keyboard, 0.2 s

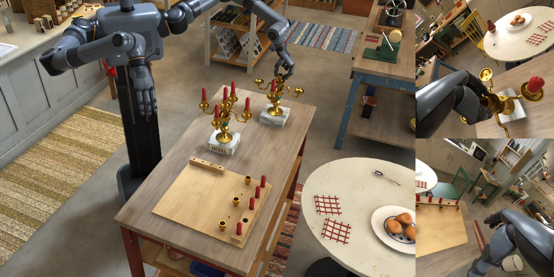R -222 782 1175, 0 100 0, 31 0 -95, 96, tips 17 -13 122, 29 106 123, 6 107 125, -18 107 121. L 364 935 1645, -27 96 5, -94 -28 19, 23, tips 15 -26 124, 25 -68 125, 6 -64 125, -14 -43 57. Base. Camera 1205, 0 63 78, 100 0 0

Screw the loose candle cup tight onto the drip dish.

L> w1 q4 l1 z4 thumb 0 2 0 index 0 -3 0 middle 0 -2 0
